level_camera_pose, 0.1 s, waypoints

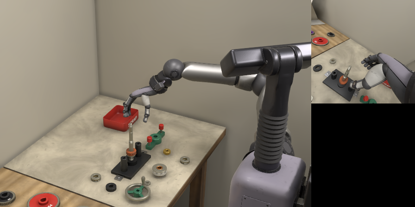R -57 821 1404, -17 92 -34, -89 0 46, 59, tips 13 4 105, 18 75 106, 3 75 105, -11 75 102. Base. Camera 1848, 1 48 88, 100 -1 0
R486705601483592466411500546059t500500500i500500500m500500500r500500500 B500500500

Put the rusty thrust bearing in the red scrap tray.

R481721593483592465411500546059
